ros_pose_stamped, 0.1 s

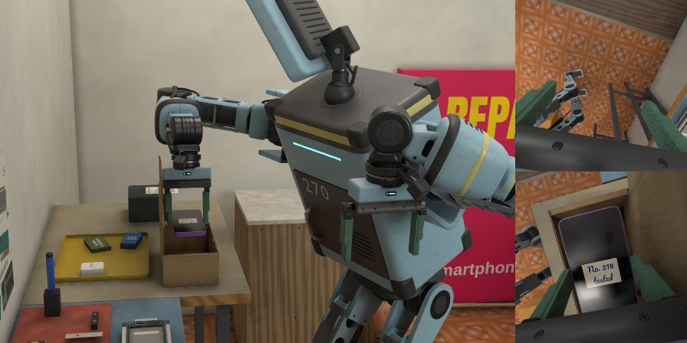R 381 -192 129, 11 24 -96, 91 -42 -1, 73. L 334 400 252, -1 0 -100, 94 -35 -1, 110. Base. Camera 1110 1173 693, -54 -80 -28, -83 56 2
right_pose: {position: {x: 0.3813, y: -0.1915, z: 0.1286}, orientation: {x: -0.836, y: -0.533, z: -0.110, w: 0.074}}
right_gripper: {position: 0.0734}
left_pose: {position: {x: 0.3341, y: 0.3997, z: 0.2517}, orientation: {x: -0.822, y: -0.570, z: 0.004, w: 0.001}}
left_gripper: {position: 0.1100}
base: {forward: 0.0000, left: 0.0000, turn_left: 0.000}

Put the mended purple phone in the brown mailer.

right_pose: {position: {x: 0.3835, y: -0.1918, z: 0.1116}, orientation: {x: -0.836, y: -0.533, z: -0.110, w: 0.072}}
right_gripper: {position: 0.0634}
left_pose: {position: {x: 0.3339, y: 0.3999, z: 0.2518}, orientation: {x: -0.822, y: -0.570, z: 0.004, w: 0.001}}
base: {forward: -0.0001, left: 0.0001, turn_left: 0.000}
